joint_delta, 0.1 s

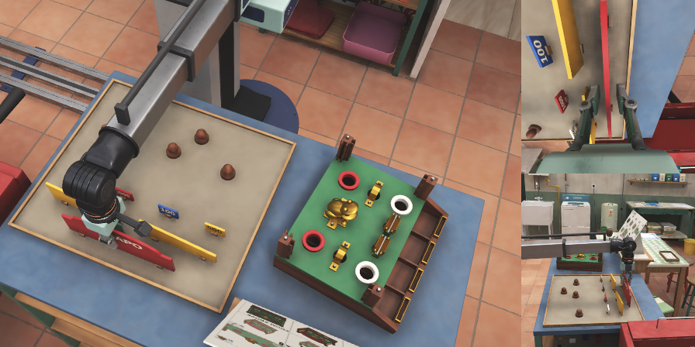R joints 90 94 211 211 0 -94 -90, 45 -880 88, 0 0 -100, -1 -100 0, 28. Torso joints 628. Base. Camera 468 -1203 1147, -16 48 -86, 93 37 4

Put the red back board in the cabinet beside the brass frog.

R500500500500500500500472 B500500500
